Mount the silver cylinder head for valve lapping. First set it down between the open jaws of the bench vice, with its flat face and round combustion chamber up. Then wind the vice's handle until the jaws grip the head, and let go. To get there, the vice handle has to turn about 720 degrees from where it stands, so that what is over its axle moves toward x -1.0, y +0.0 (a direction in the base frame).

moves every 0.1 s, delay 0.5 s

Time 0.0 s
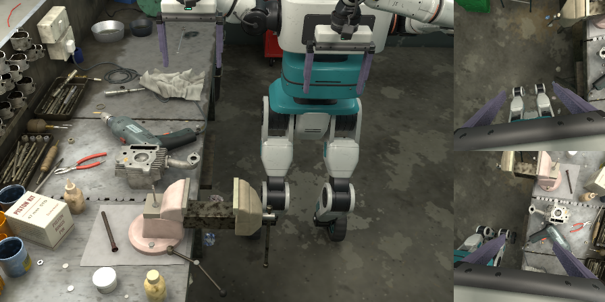C540 R479638501500600500400500503128e456597568 L571652490500600500400500503128e644604496

hold
R494506497500505502500
R486517491500513504500
R478527486499523507500
R471533482498531510500
R469535481496534511500
R470535482494535511500
R472534484493535511500
R472533484491535512500
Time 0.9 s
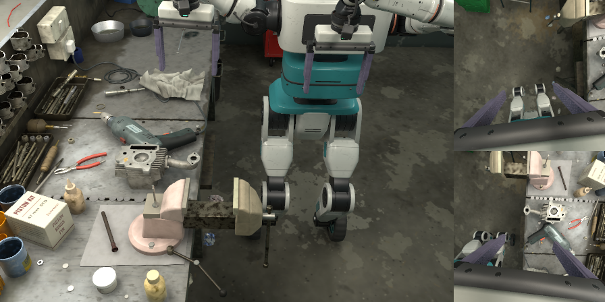C540 R475643498496600500402496518128e456597567 L572652490500600500400500503128e644604496

R472534483489535512500
R472536484488534512500
R474536486488531511500
R477534488488527510500
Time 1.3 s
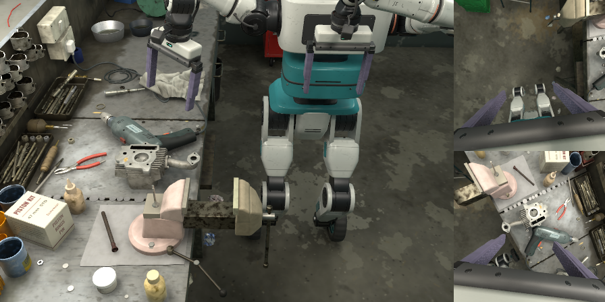C540 R461659491480598501426484565128e457597563 L571652490500600500400500503128e644604496

R482528491489521508500e500508485
R488523494492514505500
R493515497495508503500
R498506499
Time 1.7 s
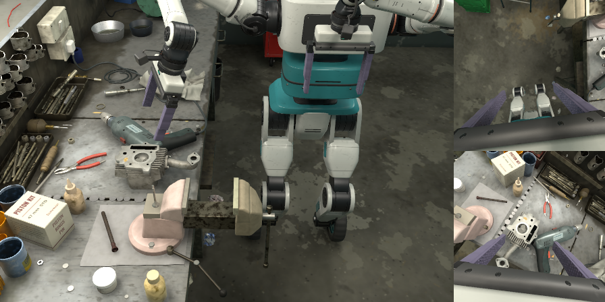C540 R449674484463593502472487595128e459595556 L571652490500600500400500503128e644604496

hold
R500500500
hold
R498506500
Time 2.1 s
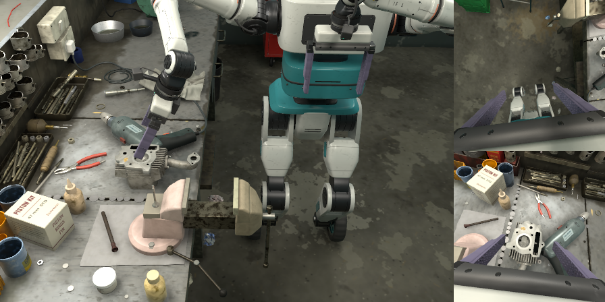C540 R442686481454589502502498600128e460598548 L571652490500600500400500504128e644604496

R496516500499500500500
R493525500
R492529500
R493526500
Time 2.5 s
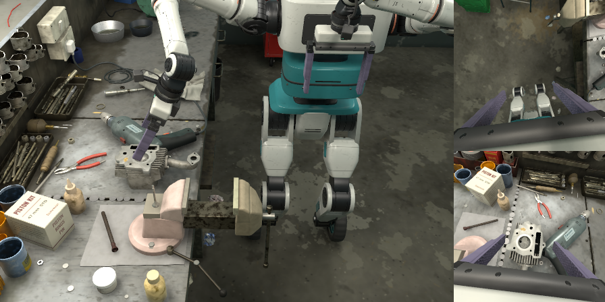C540 R442687481453588502503500600128e460598547 L571652490500600500400500503128e644604496

R495519500
R498510500
hold
R500500499
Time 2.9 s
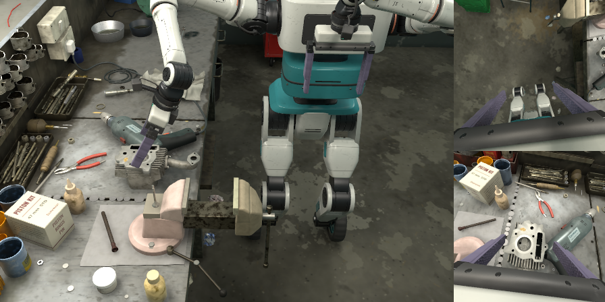C540 R439695480453588501503500600128e459600546 L571652490500600500400500503128e644604496

R500500499500500500460
R500500500500500500460
R500500500500500500460
hold
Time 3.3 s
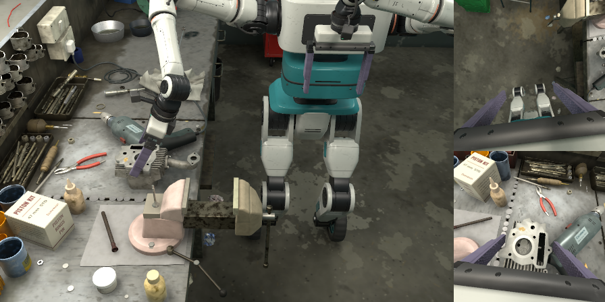C540 R438702481453588501503500600128e459604543 L571652490500600500400500503128e644604496

hold
R500500500500500500460
R500500500500500500490
R500500500500500500490
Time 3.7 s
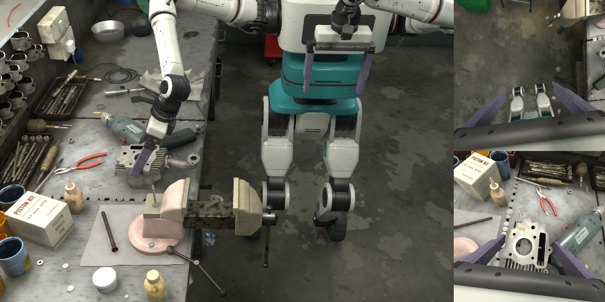C540 R438702480453588501503500600128e459604543 L572652490500600500400500503128e644604496

R500500500500500500490
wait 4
R500486500 L494507492499500502490
R500472499 L487516484497500505471
R502455495499498500500 L481523478496500507500
R506445494499495501500 L479526474494500508460
R509448491499490501500 L476528472494500509500
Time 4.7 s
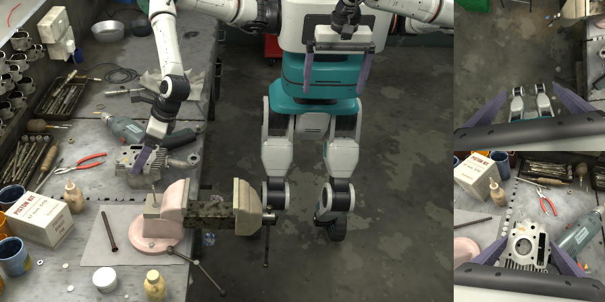C540 R438702480453588501503500600108e459604543 L571652490500600500400500503128e644604496

R510455488499485501500 L476529471494500510479
R512462485499483500500 L476529471493500511500
R515466482499483500500 L476529471493500511477
R517471481499483501500 L476529471492500511500e500520496
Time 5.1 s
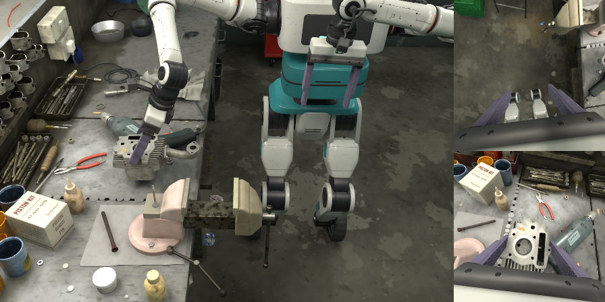C540 R438690480454589501501499600108e459601547 L565660482493600496400493504089e643608495

R518475480499482501500 L476529472492500512473e502519497
R519477479499482500500 L477529472492500513500e504524497
R520479478499483500500 L478529472491500513484e503528497
R522483478500483500500 L479529473491500513500
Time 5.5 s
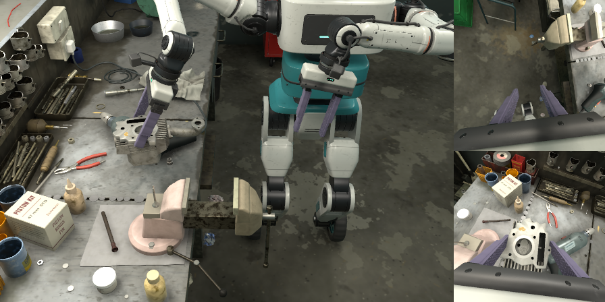C540 R443673474455589490477500597108e460595553 L554672469478597487402479505049e642617492

R522485478500483500500 L480528474491500514500
R522487479499483500500 L483527476491500515500
R522487478499482500500 L485525479491499515500
R523489478500483499500 L488524482491499514500
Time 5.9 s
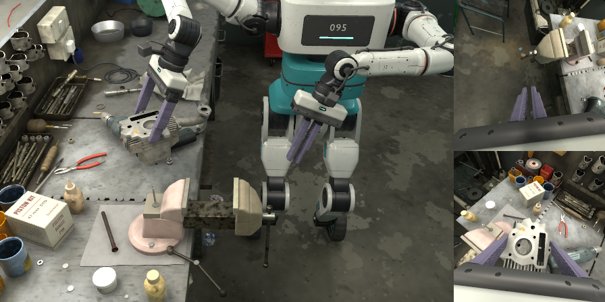C540 R450663465459588477452500587108e461593554 L543686457462589476407463508001e642627491

R523490478499483499500 L491523485491500514500
R524492478499483500500 L495521488491500514500
R524492478499483500500 L497520491491500514500
R525493477499483500500 L500519494491500515500
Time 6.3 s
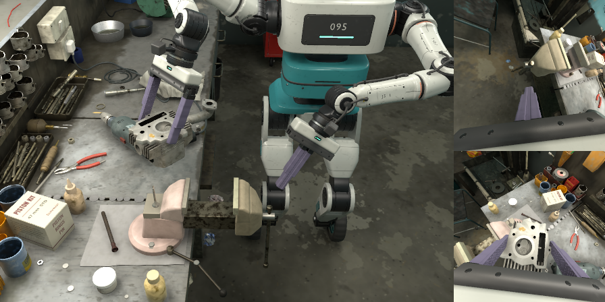C540 R460659455466588467430500571108e463591550 L535698445445576466417446514000e644640490

R525495476499482500500 L503518497491500514500
R526497476500482500500 L506516499492500512500
R526499476500483500500 L507513501493499510500
R525501477499485500500 L507509502495499508500
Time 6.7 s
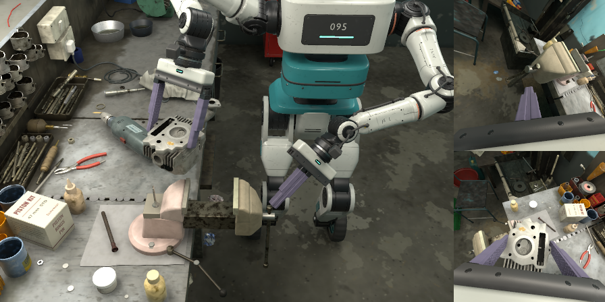C540 R469656445477588459413500550108e465591545 L531708439431558457429433522000e647655493

R523501480499487500500 L505506502496500506500
R518501485499490499500 L503503501
R513501489499493499500
R506499495500496500500
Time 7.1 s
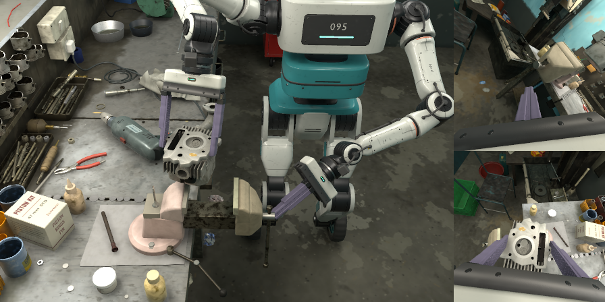C540 R480656433489589455403500524108e468592538 L532716438422539451443424531000e652674501

hold
R501495502
hold
hold
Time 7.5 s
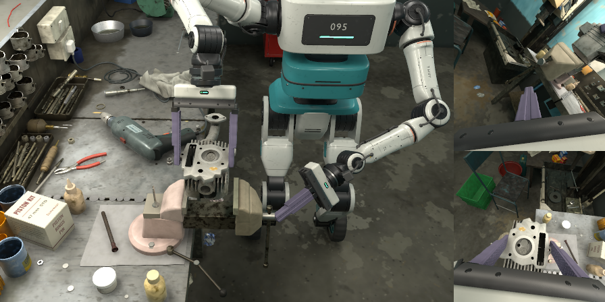C540 R489659425498588453400501505108e472595530 L534719438419531449449421534000e653683508

hold
R501495502 L500498501
R501494502
hold
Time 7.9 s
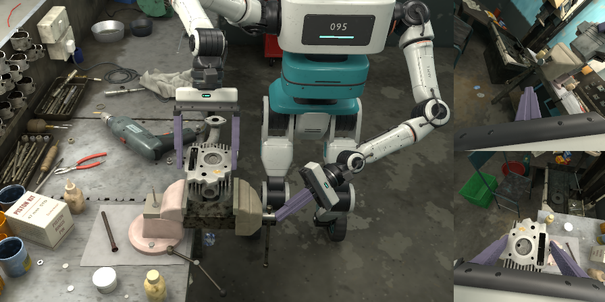C540 R490660423499588453400500503108e473595528 L534719438419531449448421534000e653683508

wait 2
R501500502500500499500
R502506502e497505499
R502514502e496508498
R501519502
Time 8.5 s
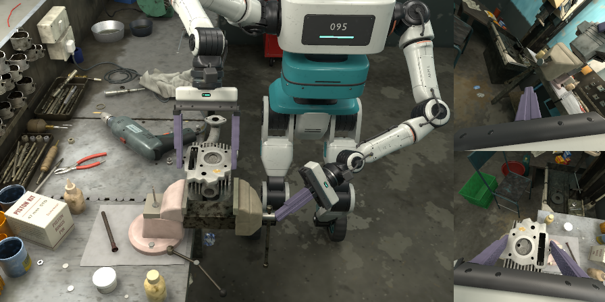C540 R490659424499588453400500503108e473595528 L534719438419531449449421534000e653683508

R500523502
R500523502
R501520502
R501515502
R501509502
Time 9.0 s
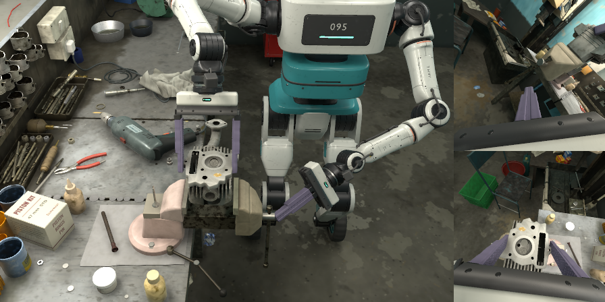C540 R491663424499588453400501503108e472597528 L534719438419531449448421534000e653684508

R501503501
hold
hold
hold
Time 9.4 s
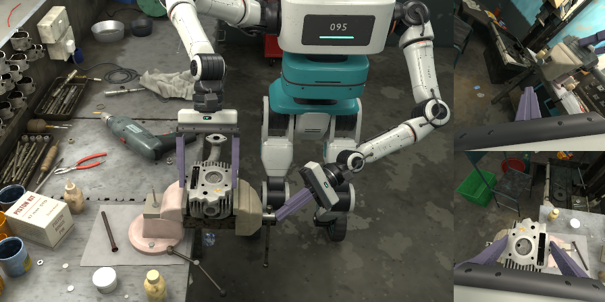C540 R491675424499588453400501503108e471601527 L534719438419531449448421534000e653683508

R500501501500500500520
hold
hold
hold
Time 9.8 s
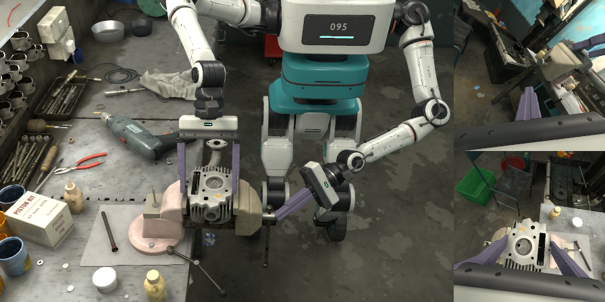C540 R491678424499588453400500503108e471601526 L534719438419531449448421534000e653683508

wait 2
R500495503
R500483507
R501471514
R502465523
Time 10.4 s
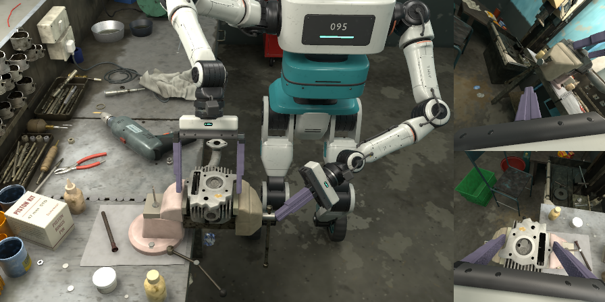C540 R491678424499588453400500503128e471602526 L534719439419531449449421534000e653683508

R502467529
R502475531
R502485526
R502492519
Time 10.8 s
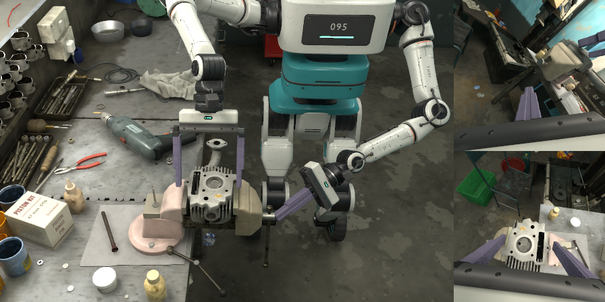C540 R491673426499588453400500503128e470600528 L534719439419531449449421534000e653684508

R501496512
R500499506
hold
hold
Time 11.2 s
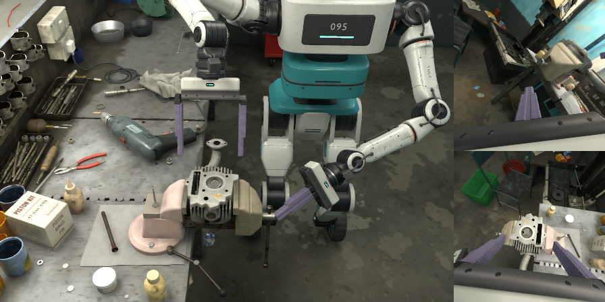C540 R492660438499588452400500503128e466595539 L534719439419531449449421534000e653683508

hold
hold
hold
R500501499
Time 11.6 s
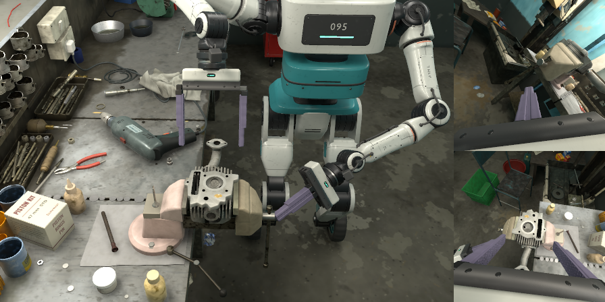C540 R492659443499588453400500503128e464594544 L534719439419531449449421534000e653683508

hold
R500500499
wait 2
L490504493
L479508487
L474510484
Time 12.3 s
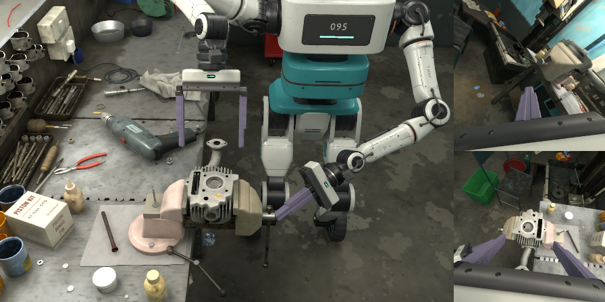C540 R492659442499588453400500503128e464594543 L534719439419531449449421534000e653684508

L476510482
L485507479
L496502476
L503494471
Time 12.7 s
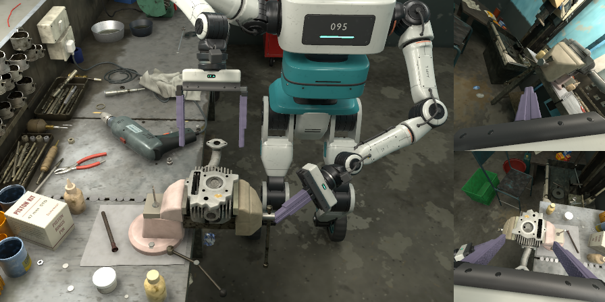C540 R493659442499588453400500503128e464594543 L531720437419531449449421534000e651683508

L506485468
L508475467
L510465467
L509462473
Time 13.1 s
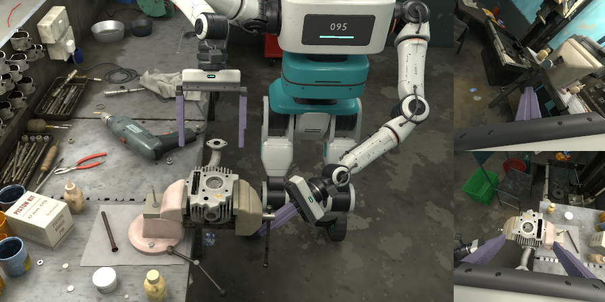C540 R492659442499588453400500503128e464594543 L523724428419531450449421534000e635678504

L507457477
L503455484
L498452490
L490451505
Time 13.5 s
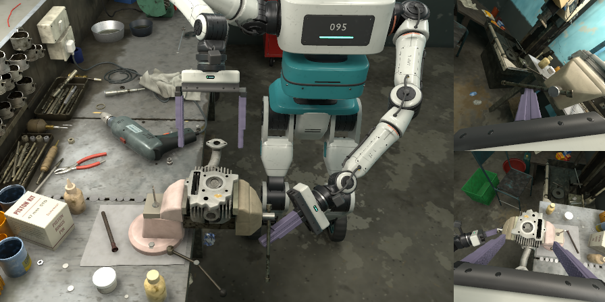C540 R492659442499588453400501503128e464594543 L523717416419531451449421534000e627666499

L486448520
L487458538500500502500
L489473552500501502500e535506497
L491492558
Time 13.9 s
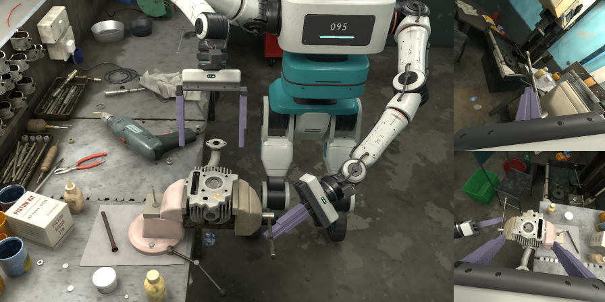C540 R493659442499588453400500503128e464594543 L525701409420532450448422534000e625653495

L492506557
L493522550
L496535540
L497546528e502546518
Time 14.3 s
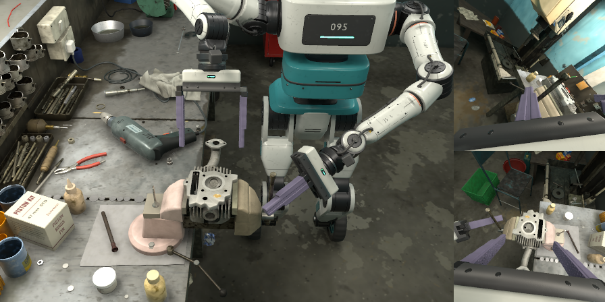C540 R493659442499588453400500503128e464594543 L524686418421532448447422533000e637643491

Re498503500 L499551513e497541519
L499551497e490535519
L500549483e483527516
L501542468e475515510
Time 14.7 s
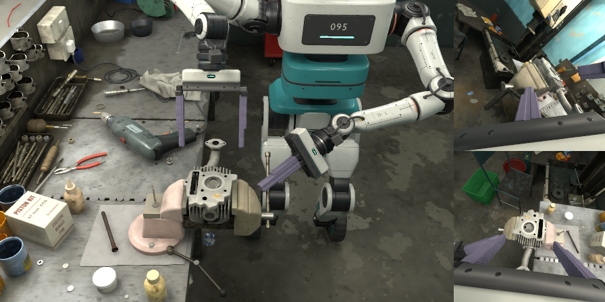C540 R492659442499588453400501503128e464594543 L522691439420531448447422534000e647656493

L503533458
L507514452
L512496450
L515478452
